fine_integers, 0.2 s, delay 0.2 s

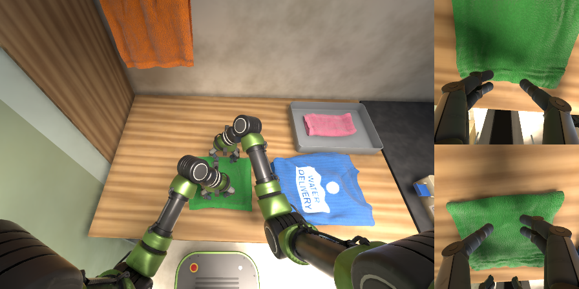R 530 -31 80, 0 0 -100, -3 -100 0, 44, tips 0 -31 146, 12 30 147, -12 30 147. L 371 -1 79, 0 0 -100, -3 -100 0, 44, tips 0 31 146, 12 -30 146, -12 -30 147. Base. Head 0 57. Camera 99 0 860, 54 0 -84, 0 -100 0
53026,-3058,7959,31388,-494,5,4425,0,-3130,14561,1151,2994,14654,-1152,3017,14681,37060,-78,7920,31392,-469,77,4394,0,3115,14555,1151,-2982,14648,-1151,-2995,14654,0,0,0,10,10011

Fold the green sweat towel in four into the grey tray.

53343,-3031,7794,31386,-499,-33,4433,0,-3102,14554,1151,3005,14648,-1152,3027,14674,37367,-44,7795,31388,-463,33,4406,0,3122,14550,1151,-2994,14642,-1152,-3006,14648,46,1,1,5,10009
